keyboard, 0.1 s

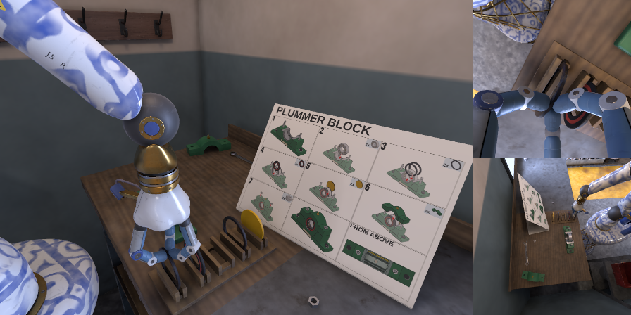R -118 365 353, -1 100 0, 78 1 62, 3, tips 0 -11 132, 7 5 131, -7 5 131. Base. Camera 1292, 0 43 90, 100 -1 0

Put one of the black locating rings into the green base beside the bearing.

> r9 x3
